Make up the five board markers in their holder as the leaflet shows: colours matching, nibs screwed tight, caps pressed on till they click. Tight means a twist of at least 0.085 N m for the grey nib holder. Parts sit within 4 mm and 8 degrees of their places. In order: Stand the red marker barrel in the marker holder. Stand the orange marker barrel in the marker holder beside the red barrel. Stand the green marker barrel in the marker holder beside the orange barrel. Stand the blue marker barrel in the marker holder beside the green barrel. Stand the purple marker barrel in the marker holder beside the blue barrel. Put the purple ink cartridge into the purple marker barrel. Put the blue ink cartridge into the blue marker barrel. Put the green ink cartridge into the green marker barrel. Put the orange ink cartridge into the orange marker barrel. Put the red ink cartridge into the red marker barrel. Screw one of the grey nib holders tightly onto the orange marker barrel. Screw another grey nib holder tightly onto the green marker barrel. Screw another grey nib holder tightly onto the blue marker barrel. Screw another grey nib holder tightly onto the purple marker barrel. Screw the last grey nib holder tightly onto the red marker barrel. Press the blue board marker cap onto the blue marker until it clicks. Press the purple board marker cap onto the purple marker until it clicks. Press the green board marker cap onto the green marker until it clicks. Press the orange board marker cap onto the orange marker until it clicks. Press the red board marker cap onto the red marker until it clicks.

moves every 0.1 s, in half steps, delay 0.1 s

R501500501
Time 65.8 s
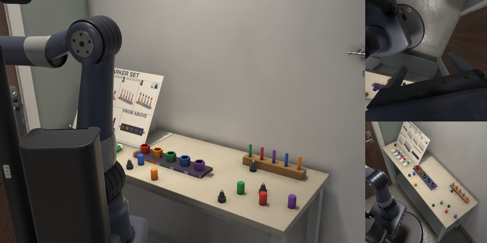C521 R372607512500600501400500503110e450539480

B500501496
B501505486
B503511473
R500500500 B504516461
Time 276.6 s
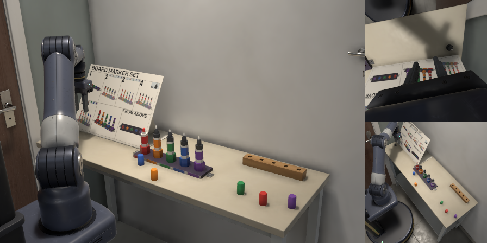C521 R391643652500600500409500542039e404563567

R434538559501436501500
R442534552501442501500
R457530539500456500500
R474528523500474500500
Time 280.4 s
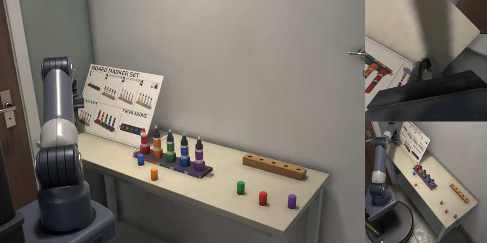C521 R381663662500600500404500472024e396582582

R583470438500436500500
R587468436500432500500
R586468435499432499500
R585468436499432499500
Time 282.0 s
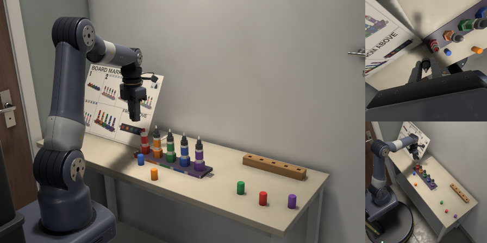C521 R454637610500600500566500425024e424545538

R529502477500476500500
R512516489500490500500
R506524497
R501518499
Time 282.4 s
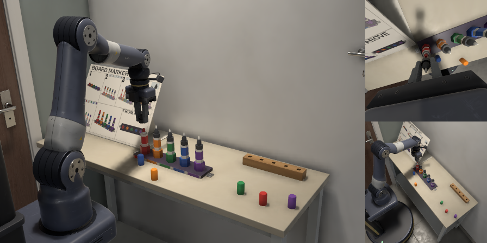C521 R460639606500600500577500436024e426545536

hold
hold
hold
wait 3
R503506500
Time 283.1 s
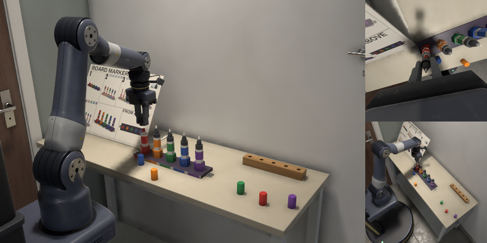C521 R460640606500600500577500436024e426545537

R503516500501498499500
R503520500
R501520499
R501520499
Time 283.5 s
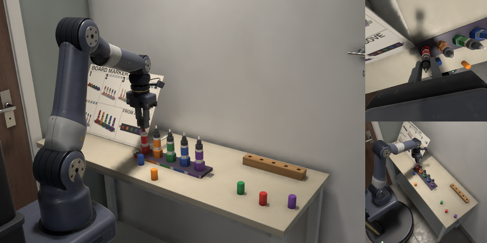C521 R460644607501600500577500437024e427546538

R501520499
R501518499
R501514499500508500500
R500508500500548500500
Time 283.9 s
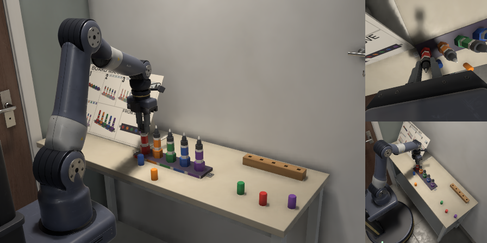C521 R460648607501600500577500436024e428547540

R500506500500588500500
R501506499500606500500
R501506499500610500500
R500506500500612500500
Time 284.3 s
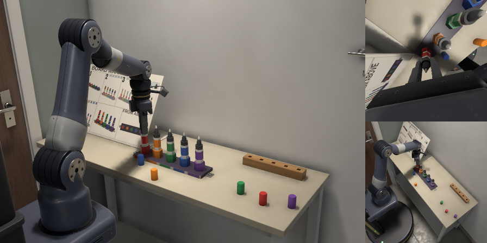C521 R461648607500600500523500403024e428547540

R500506500500612500500
R500506500500614500500
R500506500500612500500
R500506500501612499500
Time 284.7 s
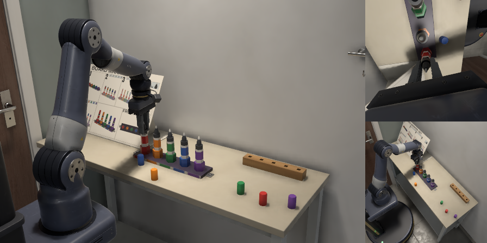C521 R461648607500600500443500418024e428547540

R500506500501612499500
R501504499501612501500
R501504499501612501500
R500504500500612500500
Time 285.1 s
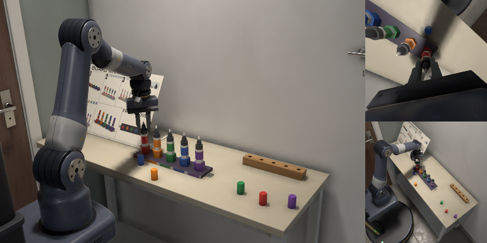C521 R461648607500600500401500487024e428547540

R500504500500610500500
R500504500500612500500
R500504500500612500500
R500504500501612499500
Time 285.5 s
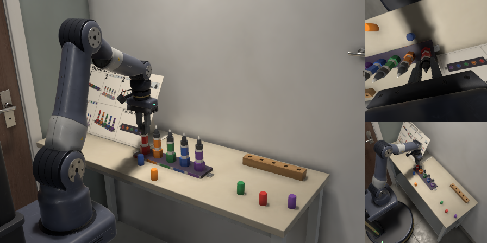C521 R461648607500600500424500565024e428547540

R501504499501612499500
R501504499501612501500
R500504500501614501500
R500504500500612500500
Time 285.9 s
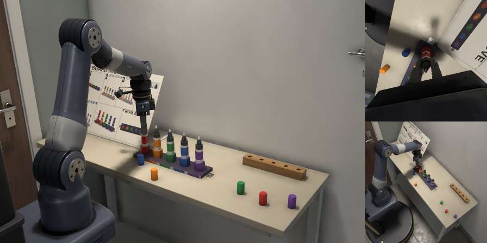C521 R461649607500600500497500600024e428547540

R500504500501612499500
R500504500501612499500
R500504500500612500500
R501504499500612500500
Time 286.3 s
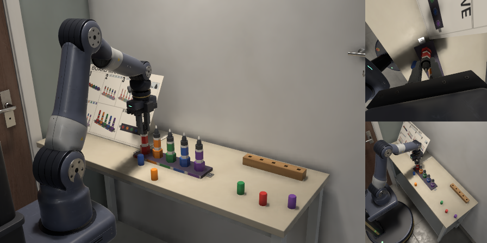C521 R460649607500600500573500569024e428547540

R501504499501612499500
R500504500501612499500
R500504500500602500510
R501504499500566500500
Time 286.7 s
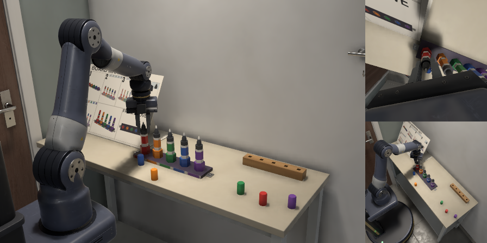C521 R460649607500600500600500493024e428547540

hold
hold
R500498500500492500500
R500498500500454500500
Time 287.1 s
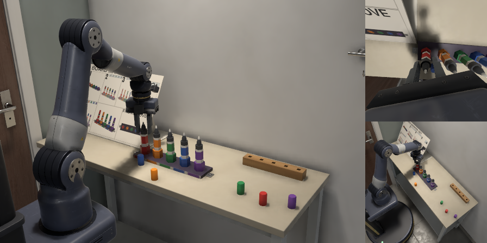C521 R461649607500600500597500474034e428547541

R499498499500412500500
R500498497500392500500
R501498499501390501500
R501498499501388501500
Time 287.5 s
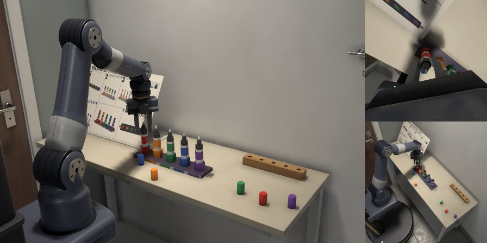C521 R461649607500600500592500538034e428547541

R500498497500390500500
R500498497500388500500
R500498500500388500500
R500498500500390500500
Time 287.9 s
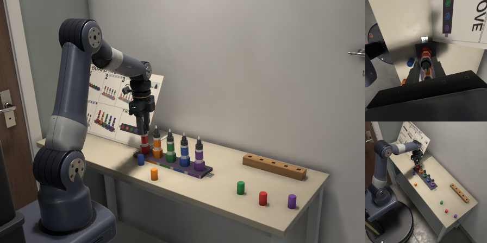C521 R461649607500600500534500594034e428547540

R500498497500390500500
R500498497501390501500
R501498499501390501500
R501500499500392500500
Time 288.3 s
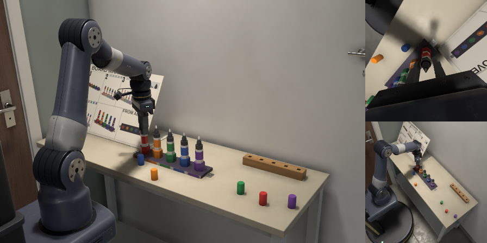C521 R460649607500600501453500588034e428547540

R500498497500388500500
R499498499500388500500
R501498499500390500500
R501498499500390500500
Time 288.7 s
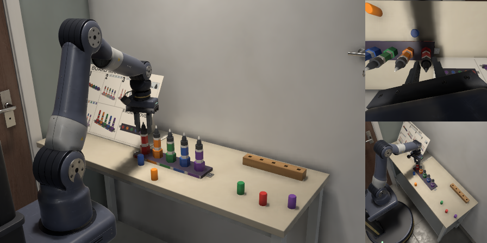C521 R460649607500600500403500524034e428547540

R500498497500398500500
R499498499500436500500
R499500499500476500500
hold
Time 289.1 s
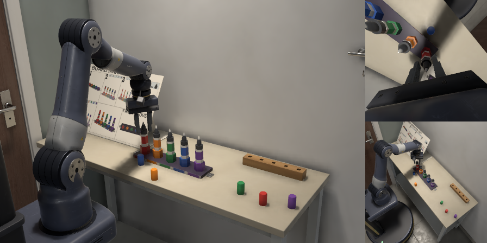C521 R460648607500600500406500465034e428547540

R501500499500502500466
R501498499
hold
hold
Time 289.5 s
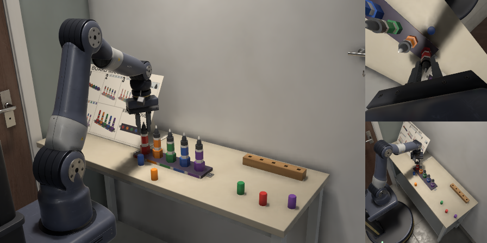C521 R461648607500600500406500465025e428547540

R500500497501506499500
R500500497501546499500
R501498499500588500500
R501498499500606500500
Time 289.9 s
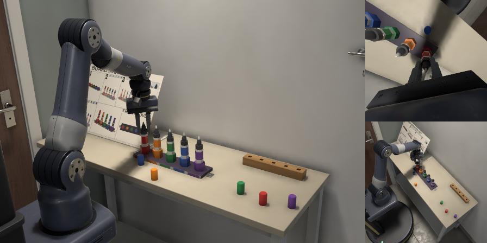C521 R460649607501600500401501488024e428547540

R501500499500612500500
R500500500500612500500
R500500500500610500500
R499500499501610499500
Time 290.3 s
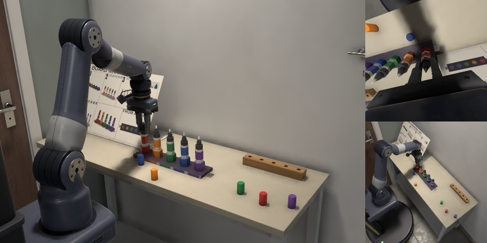C521 R461649607500600500424501565024e428547540

R500500497503610500500
R501500499501610501500
R500500500500612500500
R500500500500610500500
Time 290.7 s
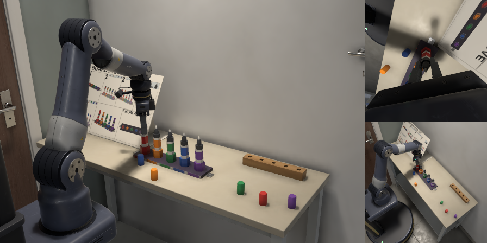C521 R461649607500600500498500600024e428547540

R500500500501610499500
R500500500501612499500
R500500500501610499500
R500500500501610499500
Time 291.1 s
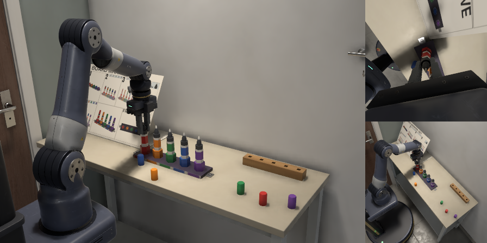C521 R460649607500600500573500568024e428547541

R501500499501610499500
R501500499501610499500
R503500500501602499510
R503500500501564499500
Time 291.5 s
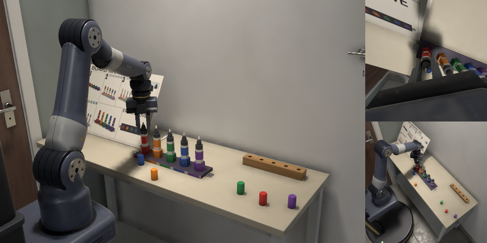C521 R460649607500600500600500492024e428547540

hold
hold
R499498499
hold
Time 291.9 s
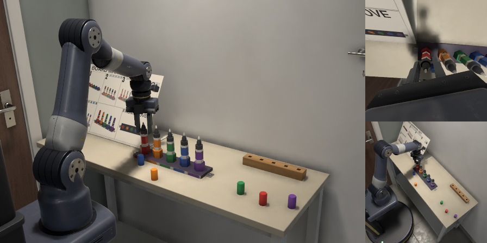C521 R461649607501600501596499474034e428547540

hold
hold
R500500497500454500500
R500500497500408500500
R500498497500394500500
